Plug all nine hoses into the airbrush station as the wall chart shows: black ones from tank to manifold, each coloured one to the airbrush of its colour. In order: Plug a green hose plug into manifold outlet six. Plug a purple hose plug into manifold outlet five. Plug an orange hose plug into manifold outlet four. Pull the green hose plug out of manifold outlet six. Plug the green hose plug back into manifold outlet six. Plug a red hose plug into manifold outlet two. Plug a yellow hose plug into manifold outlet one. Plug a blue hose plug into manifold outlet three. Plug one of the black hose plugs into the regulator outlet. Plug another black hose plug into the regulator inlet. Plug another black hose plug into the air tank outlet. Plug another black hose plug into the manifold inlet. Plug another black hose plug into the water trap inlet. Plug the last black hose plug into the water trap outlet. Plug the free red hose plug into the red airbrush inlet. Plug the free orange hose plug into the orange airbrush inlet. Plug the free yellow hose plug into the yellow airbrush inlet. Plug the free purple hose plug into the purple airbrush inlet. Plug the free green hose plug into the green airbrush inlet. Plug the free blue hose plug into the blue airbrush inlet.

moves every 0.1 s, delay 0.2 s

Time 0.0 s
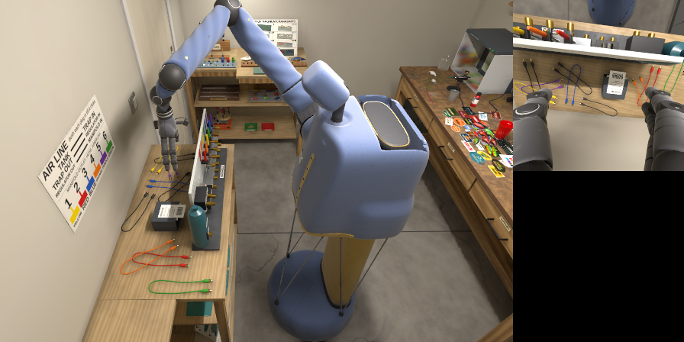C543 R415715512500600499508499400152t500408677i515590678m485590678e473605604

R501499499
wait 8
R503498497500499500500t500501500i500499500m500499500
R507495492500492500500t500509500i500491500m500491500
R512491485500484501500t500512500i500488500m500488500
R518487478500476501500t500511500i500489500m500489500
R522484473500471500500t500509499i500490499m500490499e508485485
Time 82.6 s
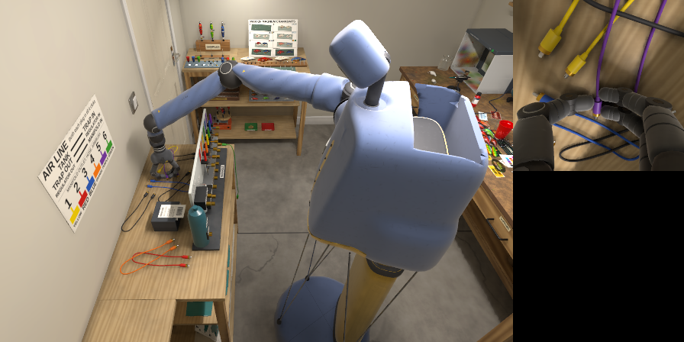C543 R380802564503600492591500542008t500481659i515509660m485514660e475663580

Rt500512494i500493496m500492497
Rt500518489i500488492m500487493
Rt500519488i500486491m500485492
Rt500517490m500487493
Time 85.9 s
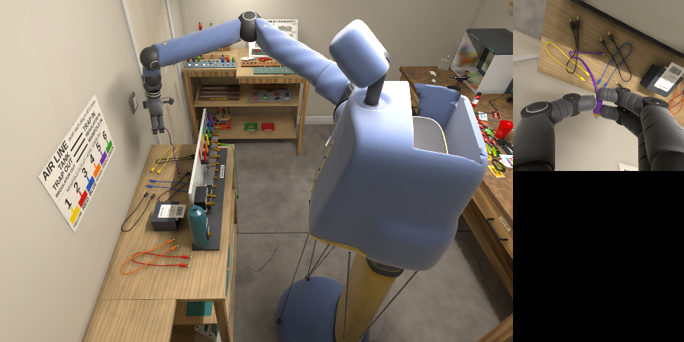C543 R384721563488599497529501404002t500486659i515507661m485513660e496617601

R502459499500506501500e506476493
R502468498t500518489m500485492
R501477498t500514491i500487492m500487493
R501482499t500514492i500488493m500488494
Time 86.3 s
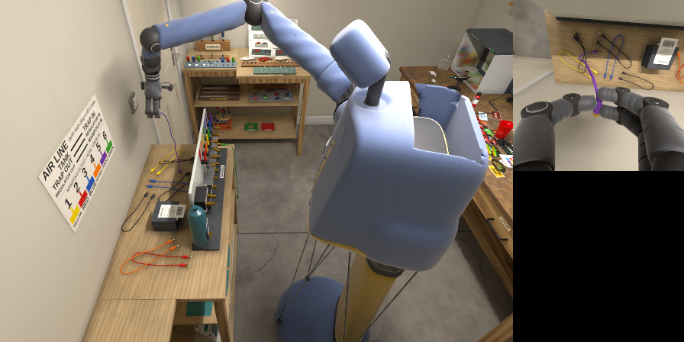C543 R386701565485599500504500400002t500486659i515507661m485513660e501602599

R501483498e501489494
R501483498500500501500e503482491
R501482498e503484492
R502481498
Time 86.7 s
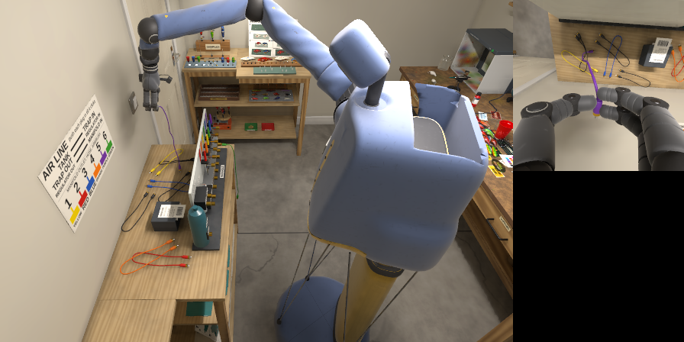C543 R386694565485599500504500400002t500486659i515507661m485513661e502597598

R501479499
R500473499500500501500
R501466498
R502467498
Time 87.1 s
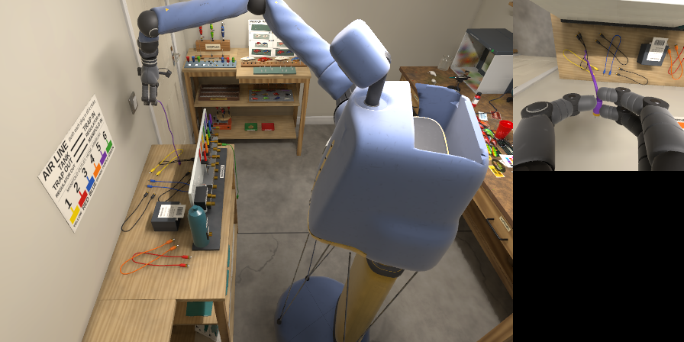C543 R386686565484599500504500400002t500486659i515507661m485513661e504591595

R501475497501499501500
R501486497
R501494498500500500500
hold
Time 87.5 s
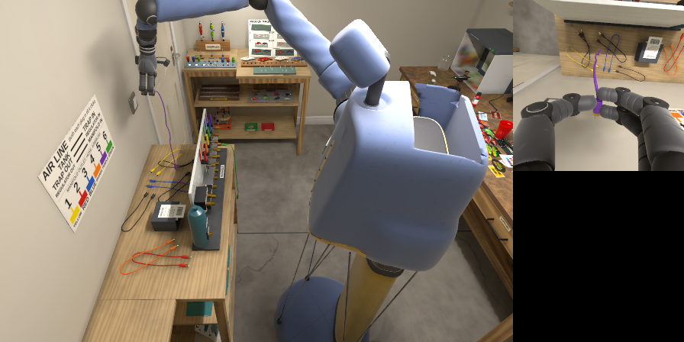C543 R386674565483598500504500400002t500486659i515507661m485513661e507586594

hold
R501499498
hold
R502498497
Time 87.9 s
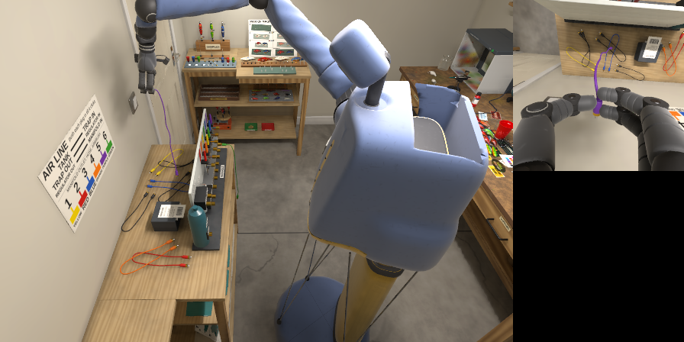C543 R386673565483598499504500400002t500486659i515507661m485513661e507585594

R502498497
hold
hold
hold
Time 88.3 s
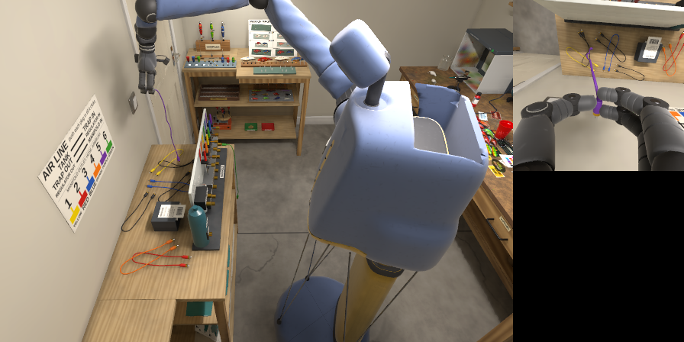C543 R386673565483598500504500400002t500486659i515507661m485513661e507585594

hold
hold
hold
hold
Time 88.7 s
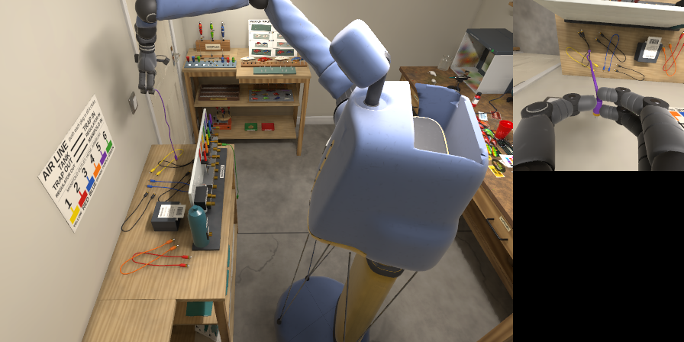C543 R386673565483598500504500400002t500486659i515507661m485513661e507585594

hold
hold
hold
R501498504
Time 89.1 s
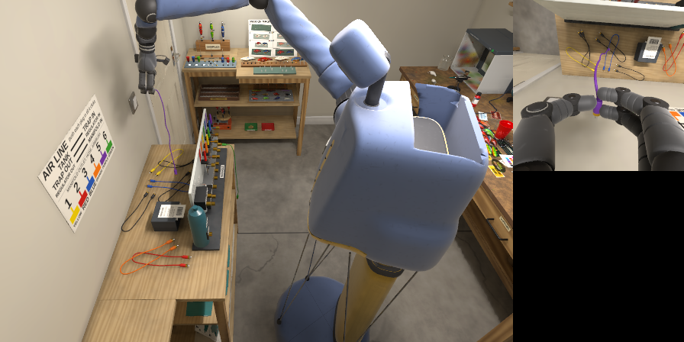C543 R386673565483598500504500400002t500486659i515507661m485513661e507585594

R501498511e500502501
R501499519e501502503
R501498526e501505505
R501498533e501506506
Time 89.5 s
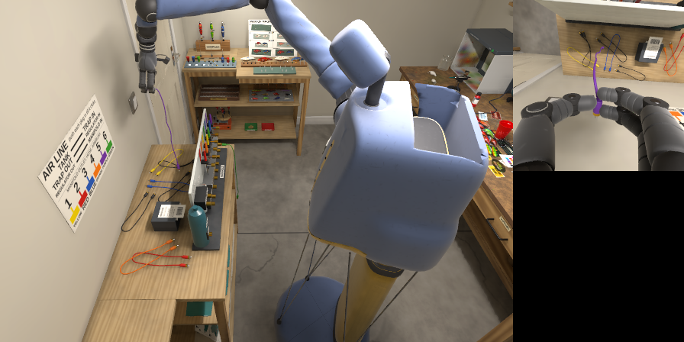C543 R386673567483598499504500400002t500486659i515507661m485513661e507585594

R501499537e501507506
R501498542e500507505
R502499546e498508505
R504498553501500499500e498508504
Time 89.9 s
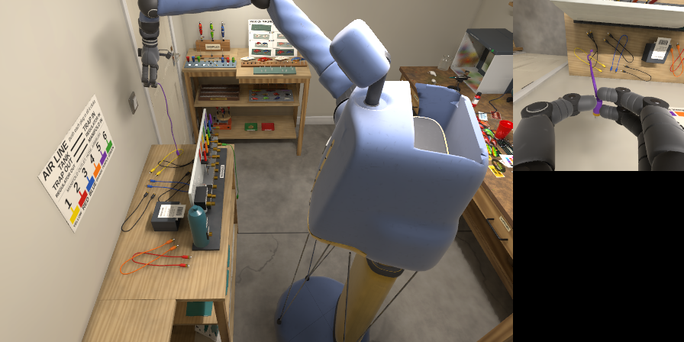C543 R385673579483598499504500400002t500486659i515507661m485513661e509586597

R508499560t500514491e498509505
R516499562t500515491i500487492m500487493e504508510
R524499562500500499500t500517489i500485491m500486492e510509514
R533497557t500516489e516506518
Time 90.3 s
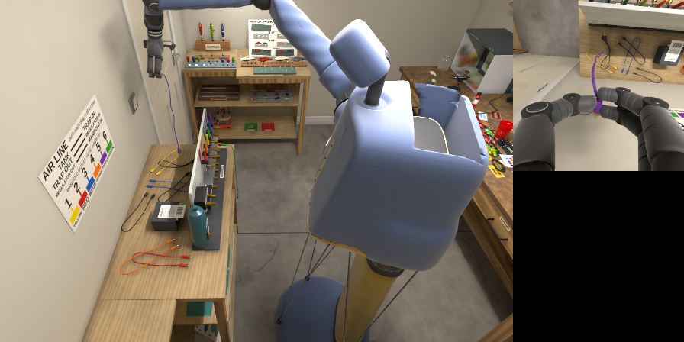C543 R386673604484599499504500400002t500486659i515507661m485513661e511588600

R538498548501500499500t500514491i500487492m500488493e519503518
R542498542
R546498537501500498500i500487493
R553498533
